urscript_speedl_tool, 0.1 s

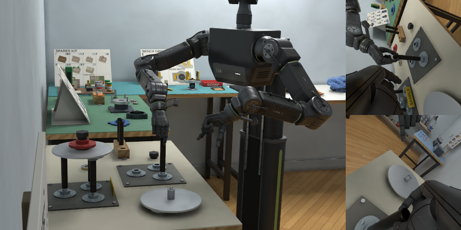R -24 499 1801, 0 100 0, 18 0 -98, 7, tips 10 25 104, 14 53 105, 6 37 55, -8 33 49, -18 33 45. L 132 448 1637, -46 82 -35, 60 0 -80, 61, tips 13 11 103, 13 -89 104, 5 -37 63, -8 -34 56, -18 -33 50. Base. Camera 649, 0 21 98, 100 -2 0

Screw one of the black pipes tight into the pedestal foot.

speedl(in_tool([-0.002, 0.008, 0.000, -0.02, -0.03, 0.78]), a=5) # right
rq_move(255) # right
set_thumb([0.000, 0.000, 0.000]) # right
set_index([0.000, 0.000, 0.000]) # right
set_middle([0.000, 0.000, 0.000]) # right
set_ring([0.000, 0.000, 0.000]) # right
set_little([0.000, 0.000, 0.000]) # right
speedl(in_tool([0.000, 0.000, 0.000, 0.00, 0.00, 0.00]), a=5) # left
rq_move(61) # left
set_thumb([0.000, 0.000, 0.000]) # left
set_index([0.000, 0.000, 0.000]) # left
set_middle([0.000, 0.000, 0.000]) # left
set_ring([0.000, 0.000, 0.000]) # left
set_little([0.000, 0.000, 0.000]) # left
set_base([0.000, 0.000, 0.00])
